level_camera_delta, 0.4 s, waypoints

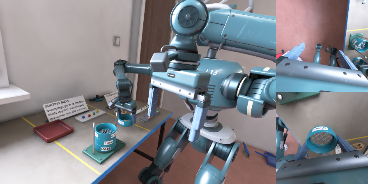R -26 373 728, 13 97 20, -85 0 53, 91. L 88 148 295, 0 100 0, -61 0 79, 110. Base. Camera 439, 3 28 96, 100 -10 0

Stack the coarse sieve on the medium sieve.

R472351461500456499495 B500500500
